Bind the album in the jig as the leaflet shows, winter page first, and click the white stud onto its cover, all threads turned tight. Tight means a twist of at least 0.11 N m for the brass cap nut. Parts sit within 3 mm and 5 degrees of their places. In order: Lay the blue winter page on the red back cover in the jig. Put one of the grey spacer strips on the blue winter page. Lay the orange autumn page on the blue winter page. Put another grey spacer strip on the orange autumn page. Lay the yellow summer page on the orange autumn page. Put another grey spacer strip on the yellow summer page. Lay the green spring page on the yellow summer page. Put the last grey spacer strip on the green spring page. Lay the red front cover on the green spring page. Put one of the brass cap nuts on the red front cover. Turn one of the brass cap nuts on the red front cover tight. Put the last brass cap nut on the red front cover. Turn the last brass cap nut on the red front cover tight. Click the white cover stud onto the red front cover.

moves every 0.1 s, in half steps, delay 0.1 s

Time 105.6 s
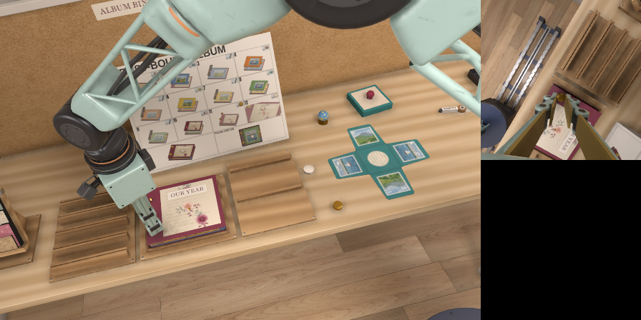C550 R433686360500600501450500587020e524533329

R502502496500584500500
R502502496500582500500
R499502496500582500500
R499502496500584500500
R499502496500584500500
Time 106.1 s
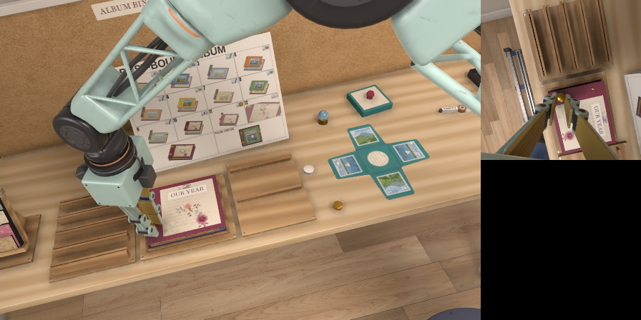C550 R433686359500600501525499597020e524533328

R497502497500582500500
R497502497500582500500
R497502497500584500500
R496502498500584500500
R496502498500582500500
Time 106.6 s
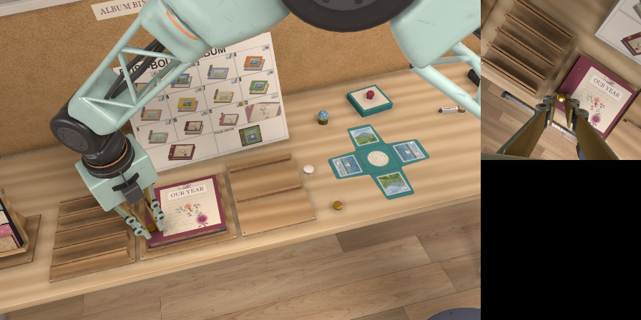C550 R433686358501600500585499552020e524533328

R496502498501582501500
R496502498501582501500
R496502501500582500500
R496502501499584501500
R497502503500584503500
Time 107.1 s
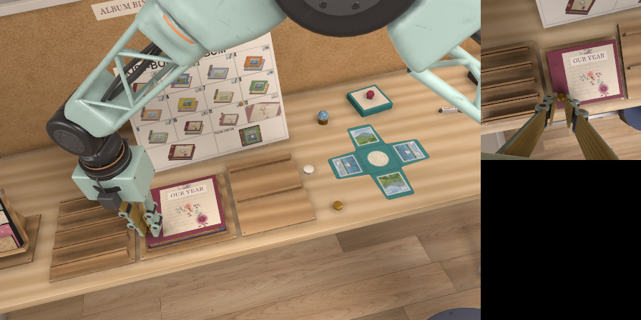C550 R431686357501600501598499479020e523534327

R497502503501582501500
R497502503501582501500
R497502503501584501500
R497502505501584501500
R498502504501582501500
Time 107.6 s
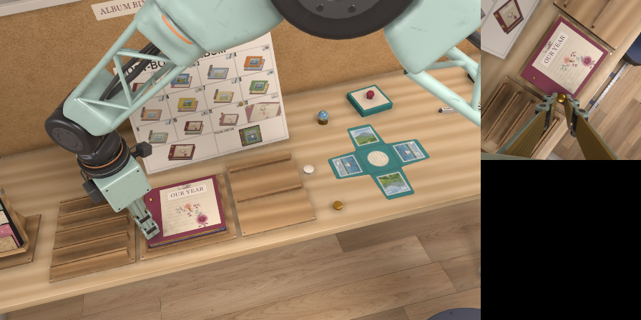C550 R431686358501600500556500417020e522535328

R498502504501582501500
R500502506501578501500
R500502503501550501500
hold
hold
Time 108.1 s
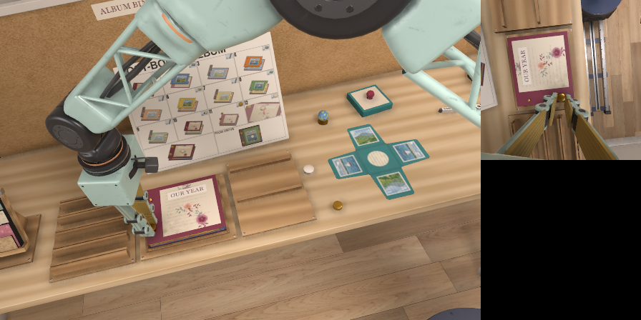C550 R430686359500600500492500400020e523535328

hold
R500502500501496499510
R500502500501486499500
R500502500500460500500
R500500497499432499500
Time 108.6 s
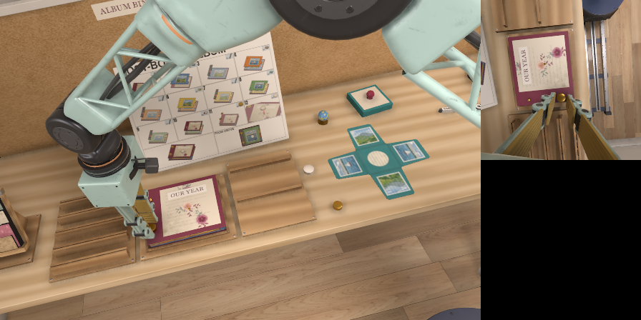C550 R430687359500600501499501400031e522535328

R502498496499418499500
R502500496500414500500
R503500497500416500500
R503500497500416500500
R503502497500416500500
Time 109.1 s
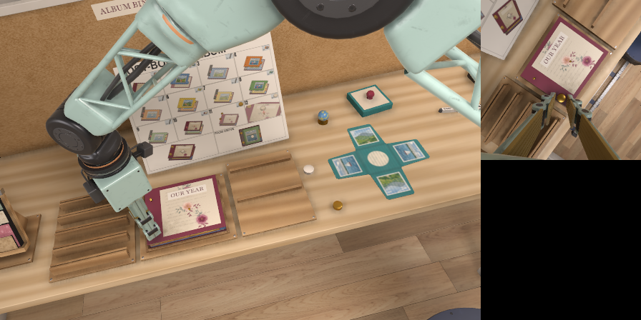C550 R431687358501600501567500426031e523535328

R504500499499416499500
R503500500499418499500
R504500502500418500500
R506500500500416500500
R503500500500416500500
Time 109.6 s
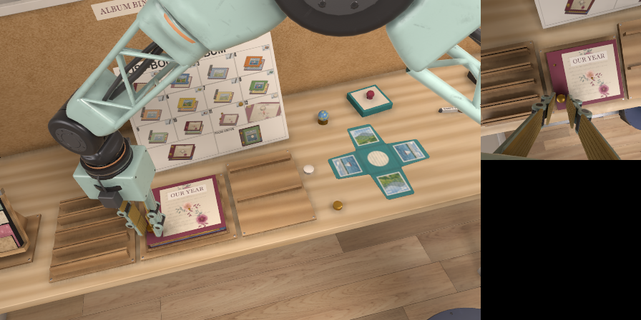C550 R432687358500600501600500494031e523534328

R501500501499416499500
R503500503499416499500
R501500504500416500500
R501500501500416500500
R501500501500416500500
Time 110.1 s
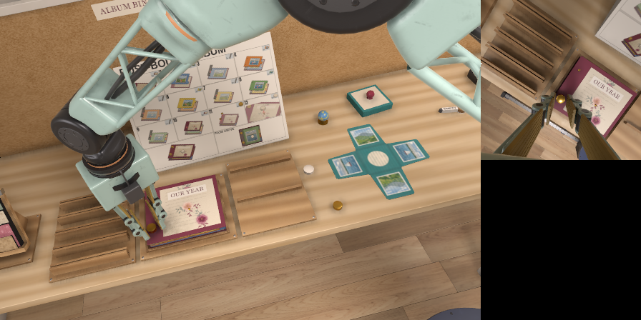C550 R433687358500600500576499566031e523534328

R500502503500416500500
R500500503500416500500
R499500501499416499500
R499500501499416499500
R499502501500418500500
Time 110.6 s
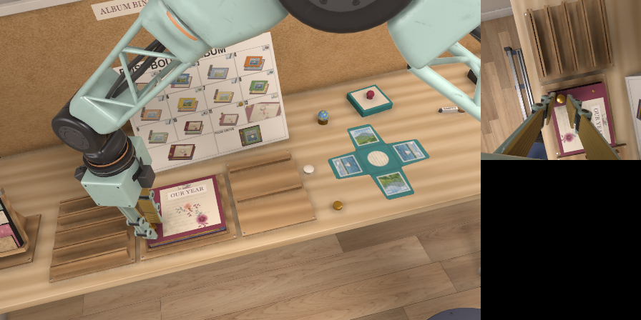C550 R432687359501600500508500600031e523534328

R500500500500418500500
R499500501500416500500
R499500501500416500500
R499502501500416500500
R500502500500416500500
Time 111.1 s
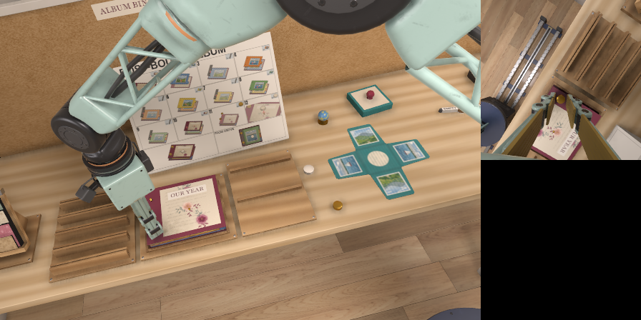C550 R432687359501600500436500577031e523534329

R500500500500416500500
R499500499500416500500
R499500499500416500500
R499502499499418499500
R500500500499418499500
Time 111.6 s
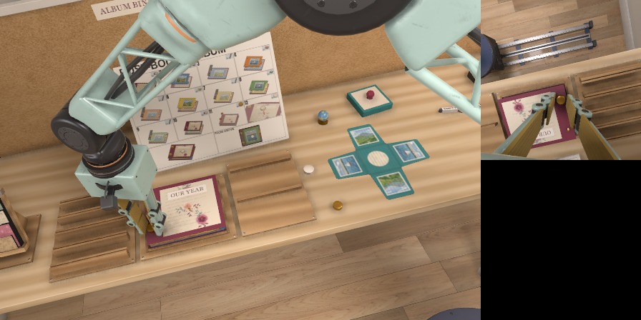C550 R432687359500600500400500510031e523534328

R500500500500416500500
R501500499500420500469
R500500500500446500500
R499502501500482500500
R500500500500528500500
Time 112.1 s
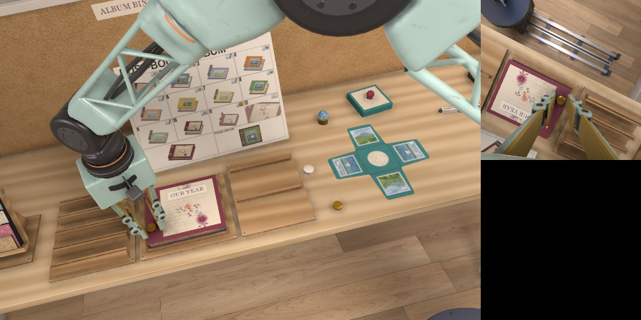C550 R432687359501600501413501450026e523534328

R501500499500564500500
R501500499500582500500
R500500500500586500500
R500500500500588500500
R500500500501586501500
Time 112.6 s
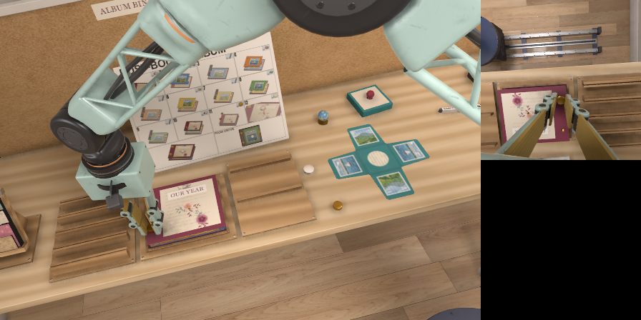C550 R432687359501600500400501510021e523535329

R500500500501586501500
R500500500500584500500
R500500500500584500500
R500500500500584500500
R500500500500586500500
